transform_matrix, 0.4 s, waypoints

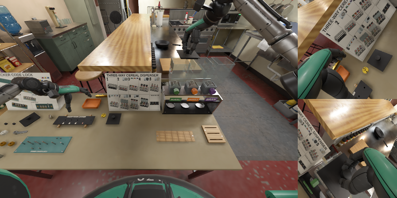R 615 -201 1271, -4 -1 -100, 92 40 -4, 19, tips 15 28 124, 24 61 125, 7 61 125, -10 43 56, -22 42 51. L 465 386 1042, -1 1 -100, -90 44 1, 96, tips 15 17 120, 21 -111 121, 4 -111 123, -12 -112 119, -28 -109 99. Base. Head 0 45. Camera 87 0 1457, 70 0 -71, 0 -100 0
right matrix: -0.396 0.918 -0.039 0.615 0.918 0.396 -0.008 -0.201 0.008 -0.039 -0.999 1.271; gripper: 0.019; thumb: 0.015 0.028 0.124; index: 0.024 0.061 0.125; middle: 0.007 0.061 0.125; ring: -0.010 0.043 0.056; little: -0.022 0.042 0.051
left matrix: -0.444 -0.896 -0.006 0.465 -0.896 0.444 0.008 0.386 -0.004 0.009 -1.000 1.042; gripper: 0.096; thumb: 0.015 0.017 0.120; index: 0.021 -0.111 0.121; middle: 0.004 -0.111 0.123; ring: -0.012 -0.112 0.119; little: -0.028 -0.109 0.099
base: 0.000 0.000 0.000
head: -0.001 0.784

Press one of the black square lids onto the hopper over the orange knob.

right matrix: -0.392 0.919 -0.045 0.642 0.920 0.392 -0.015 -0.297 0.004 -0.047 -0.999 1.268; gripper: 0.004; thumb: 0.016 0.038 0.122; index: 0.023 0.056 0.123; middle: 0.006 0.057 0.123; ring: -0.011 0.043 0.056; little: -0.021 0.042 0.051
left middle: 0.004 -0.112 0.122; ring: -0.012 -0.112 0.118; little: -0.028 -0.110 0.098
head: -0.002 0.783
